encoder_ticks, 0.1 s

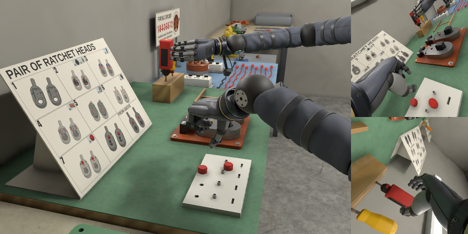R joints 67 56 -75 91 29 1 -42, 722 -234 177, 100 -4 -4, 4 100 -3, 68, tips 15 5 124, 21 88 126, 4 88 125, -12 88 122, -27 93 108. L joints 26 66 -27 119 75 -45 -3, 511 232 80, 22 -23 -95, -73 61 -32, 20, tips 15 -22 124, 15 -71 125, 6 -43 74, -10 -40 66, -22 -39 60. Torso joints 681. Base. Camera 366 967 422, 27 -89 -37, -96 -29 0
2815,2684,1193,3086,2379,2060,1572,68,15,5,124,21,88,126,4,88,125,-12,88,122,-27,93,108,2339,2800,1738,3399,2906,1535,2013,20,15,-22,124,15,-71,125,6,-43,74,-10,-40,66,-22,-39,60,681,0,0,2048

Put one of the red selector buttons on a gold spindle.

2779,2714,1232,3148,2376,2027,1571,68,15,5,124,21,89,125,4,88,125,-12,88,122,-28,91,109,2400,2790,1710,3335,3010,1438,1865,20,15,-23,124,15,-72,126,6,-43,74,-11,-40,66,-21,-39,60,681,0,0,2048
